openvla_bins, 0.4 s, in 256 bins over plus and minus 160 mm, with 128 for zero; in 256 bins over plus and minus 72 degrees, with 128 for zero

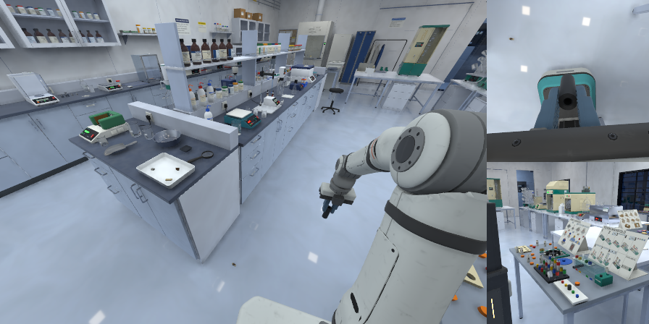R 352 195 671, 0 80 60, 96 17 -23, 20. Base. Camera 746, 0 -80 -60

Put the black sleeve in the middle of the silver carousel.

129 128 128 128 128 128 34 143 129 121
